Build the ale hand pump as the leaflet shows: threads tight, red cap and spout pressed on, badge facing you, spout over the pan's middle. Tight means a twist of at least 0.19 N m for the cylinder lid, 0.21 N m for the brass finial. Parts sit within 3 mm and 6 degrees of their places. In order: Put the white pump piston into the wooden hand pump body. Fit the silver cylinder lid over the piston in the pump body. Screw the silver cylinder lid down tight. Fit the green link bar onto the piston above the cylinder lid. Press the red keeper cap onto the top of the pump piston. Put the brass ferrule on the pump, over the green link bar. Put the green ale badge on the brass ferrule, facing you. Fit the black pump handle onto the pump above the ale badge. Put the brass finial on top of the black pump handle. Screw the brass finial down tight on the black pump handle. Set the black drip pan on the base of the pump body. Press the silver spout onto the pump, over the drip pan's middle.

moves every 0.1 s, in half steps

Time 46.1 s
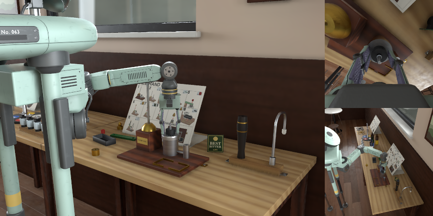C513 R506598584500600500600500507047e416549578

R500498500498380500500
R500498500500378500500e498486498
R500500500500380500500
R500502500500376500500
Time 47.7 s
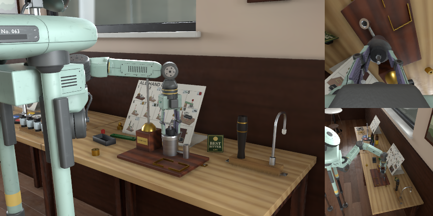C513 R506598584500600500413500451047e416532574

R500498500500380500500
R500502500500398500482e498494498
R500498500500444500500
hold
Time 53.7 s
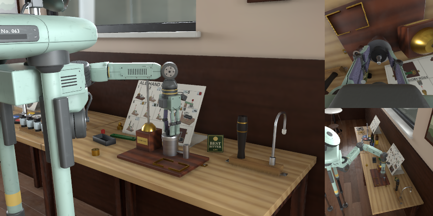C513 R506598584500600500433500574047e416539576

R498500500500428500500
R500500500500470500500
R500500500500494500500
hold
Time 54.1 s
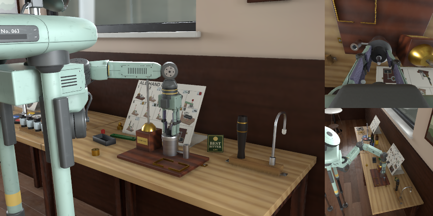C513 R506598584500600500418500557038e416536575

hold
R500500502500502500500
R500500502500538500500
R500500502500582500500
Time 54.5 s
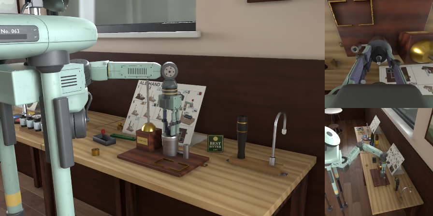C513 R506598584500600500430500571038e416537575

R500500502500606500500
R500500500500612500500
R500500500500612500500
R500500500500612500500
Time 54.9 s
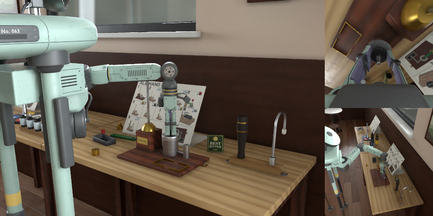C513 R506599584500600500504500600038e416542577

R500500500500612500500
R500500498500616500500
R500500498500614500500
R500500498500614500500
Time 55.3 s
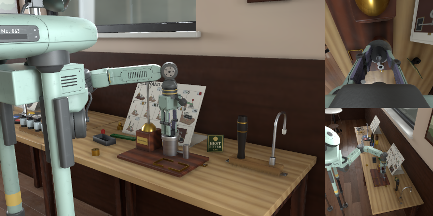C513 R506599584500600500576500564038e416546578

R500500498500596500500
R498500498500578500500
R498500496500568500500
R498500496500566500500
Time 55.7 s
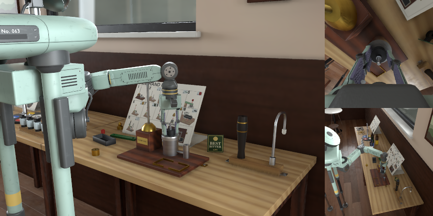C513 R506599584500600500599500512038e416549578

R498500496500564500500
R498500496500560500500
R498500496500542500500
R496500498498520500500
